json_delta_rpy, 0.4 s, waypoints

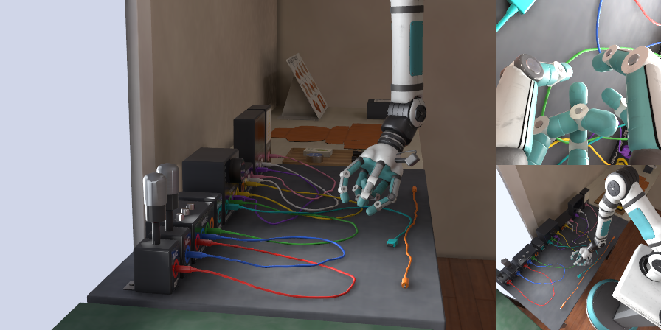R 474 64 66, 37 54 -76, 92 -35 20, 30, tips 0 -24 146, 35 -11 146, 21 30 146, 5 -7 131, 20 7 93. Base. Camera 407 1730 519, 18 -96 -21, -98 -19 0

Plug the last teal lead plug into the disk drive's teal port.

{"arm": {"position": {"x": -78.6, "y": 18.8, "z": -7.4}, "rotation": {"roll": -0.5, "pitch": 0.7, "yaw": 19.4}, "thumb": {"thumb_x": 0.0, "thumb_y": -0.2, "thumb_z": 0.1}, "index": {"index_x": 0.1, "index_y": -0.1, "index_z": -0.1}, "middle": {"middle_x": 0.0, "middle_y": 0.1, "middle_z": 0.0}, "ring": {"ring_x": 0.1, "ring_y": -0.2, "ring_z": 0.0}, "little": {"little_x": 0.4, "little_y": 0.2, "little_z": 0.5}}, "base": {"forward": 0.1, "left": 0.0, "turn_left": 0.0}}
